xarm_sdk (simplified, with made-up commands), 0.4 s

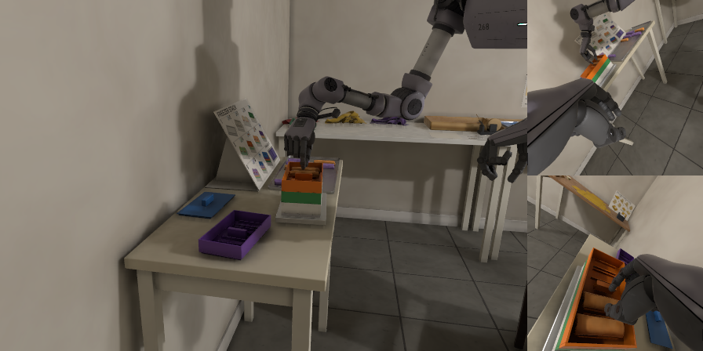R 554 -217 134, 5 9 -99, 74 66 10, 11, tips 15 28 124, 22 65 126, 5 43 73, -11 40 65, -27 38 58. L 281 219 190, 0 -1 -100, -46 89 -1, 21, tips 15 -29 124, 22 -65 126, 5 -65 125, -11 -40 66, -27 -38 59. Base. Camera 1110 851 455, -36 -89 -29, -93 37 0
right.set_servo_cartesian([554.4, -217.4, 134.0, 174.2, -2.0, 132.0])
right.set_gripper_position(101)
right.move_thumb(14.6, 27.9, 123.8)
right.move_index(22.1, 65.3, 125.7)
right.move_middle(5.0, 43.3, 73.0)
right.move_ring(-11.4, 40.5, 64.7)
right.move_little(-27.2, 38.1, 58.4)
left.set_servo_cartesian([280.5, 219.0, 189.5, -179.5, 0.0, -152.4])
left.set_gripper_position(184)
left.move_thumb(15.1, -29.0, 124.3)
left.move_index(22.0, -64.9, 125.6)
left.move_middle(5.0, -64.9, 125.0)
left.move_ring(-11.3, -40.0, 65.9)
left.move_little(-27.0, -37.6, 59.5)
base.move(0.0, 0.0, 0.0)

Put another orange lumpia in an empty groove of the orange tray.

right.set_servo_cartesian([523.5, -292.5, 155.3, 175.0, -1.9, 131.1])
right.set_gripper_position(109)
right.move_thumb(14.6, 26.9, 124.8)
right.move_index(22.0, 65.4, 125.7)
right.move_middle(5.0, 43.3, 74.2)
right.move_ring(-11.6, 40.5, 65.1)
right.move_little(-27.2, 37.2, 59.2)
left.set_servo_cartesian([280.7, 218.8, 189.5, -179.5, 0.0, -152.4])
left.set_gripper_position(183)
left.move_thumb(14.6, -29.0, 124.3)
left.move_index(21.7, -64.5, 125.6)
left.move_middle(5.0, -64.3, 124.7)
left.move_ring(-11.8, -39.9, 66.0)
left.move_little(-27.0, -37.2, 60.0)
base.move(0.3, -0.1, 0.0)
